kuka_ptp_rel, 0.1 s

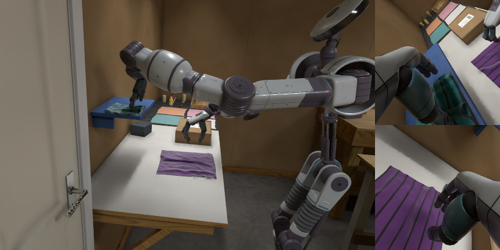R joints 47 37 -50 119 23 -89 56, 624 -99 967, 0 1 -100, 100 0 0, 46, tips 21 25 153, 30 91 154, 6 91 154. L joints 90 18 -51 45 90 -85 -73, 909 97 1209, 20 -2 -98, 4 100 -2, 108, tips 22 4 153, 30 -122 155, 6 -125 154. Torso joints 556. Base. Camera 600 1290 1509, 5 -95 -32, -99 -7 7

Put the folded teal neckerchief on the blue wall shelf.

R: GRIP(45.8)
L: PTP_REL {A1 -0.15, A2 0.28, A3 0.18, A4 0.37, A5 0.06, A6 0.10, A7 0.28}
L: GRIP(89.0)
L: SET_thumb({thumb_x 0.1, thumb_y -3.9, thumb_z -0.1})
L: SET_index({index_x 0.0, index_y 3.7, index_z -0.1})
L: SET_middle({middle_x 0.0, middle_y 3.6, middle_z -0.3})
